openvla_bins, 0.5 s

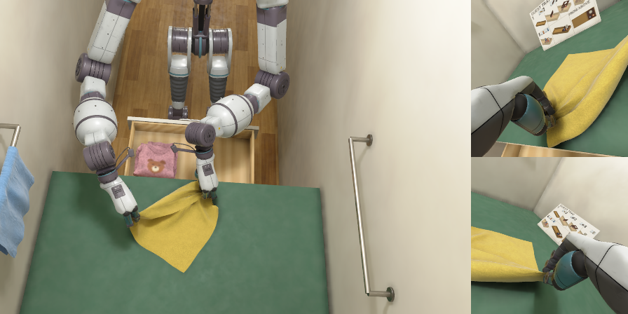R -358 210 1525, 2 65 76, 48 66 -58, 0, tips 22 49 154, 32 66 155, 6 63 153. L -117 130 1684, -10 49 87, -41 -81 41, 0, tips 24 -50 152, 30 -70 153, 7 -66 154. Base. Camera 2385, 11 -45 -88

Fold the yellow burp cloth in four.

133 128 115 128 128 128 0 128 128 128 128 128 128 128 128 128 133 119 99 116 133 128 0 128 128 128 128 128 128 128 128 128 128 128 128
